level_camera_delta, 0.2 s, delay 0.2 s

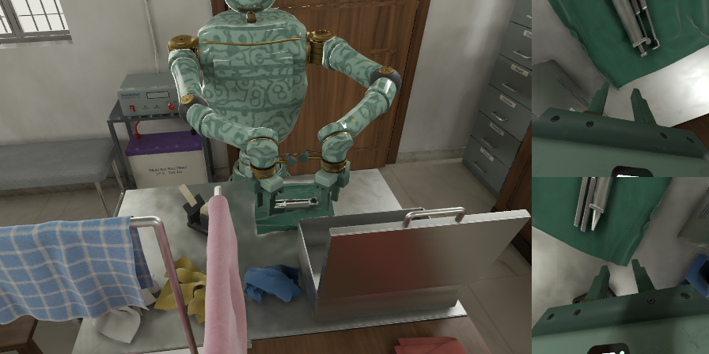R -24 689 795, 0 100 -1, 64 0 -77, 40. L 165 690 814, 1 100 -1, 64 0 77, 40. Base. Camera 769, -2 59 81, 100 3 0

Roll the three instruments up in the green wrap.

R495515493500494499492 L504515493493474502494 B500500500
